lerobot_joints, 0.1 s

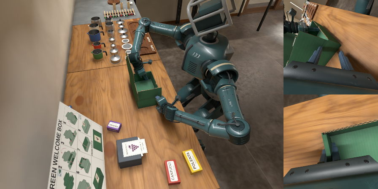R joints 97 35 -108 103 -67 86 -118, 362 -136 799, -39 -3 -92, -4 100 -2, 9. L joints 98 77 -118 126 138 -37 35, 342 143 842, 4 -85 -53, -35 49 -80, 55. Torso joints 264. Base. Camera 574 838 1685, -12 -67 -73, -98 20 -2
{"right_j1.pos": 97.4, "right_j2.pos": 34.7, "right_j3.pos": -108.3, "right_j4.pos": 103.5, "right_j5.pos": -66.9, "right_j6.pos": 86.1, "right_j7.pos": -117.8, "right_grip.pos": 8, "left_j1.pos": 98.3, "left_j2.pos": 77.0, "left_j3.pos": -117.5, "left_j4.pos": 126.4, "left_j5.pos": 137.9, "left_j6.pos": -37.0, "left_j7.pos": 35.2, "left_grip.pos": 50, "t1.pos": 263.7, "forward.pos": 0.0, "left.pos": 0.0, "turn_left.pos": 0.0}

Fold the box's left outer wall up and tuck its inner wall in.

{"right_j1.pos": 96.4, "right_j2.pos": 32.8, "right_j3.pos": -109.2, "right_j4.pos": 100.9, "right_j5.pos": -65.6, "right_j6.pos": 88.1, "right_j7.pos": -118.5, "right_grip.pos": 4, "left_j1.pos": 99.7, "left_j2.pos": 76.6, "left_j3.pos": -116.6, "left_j4.pos": 126.8, "left_j5.pos": 137.7, "left_j6.pos": -37.5, "left_j7.pos": 37.8, "left_grip.pos": 50, "t1.pos": 263.2, "forward.pos": -0.1, "left.pos": 0.0, "turn_left.pos": 0.0}
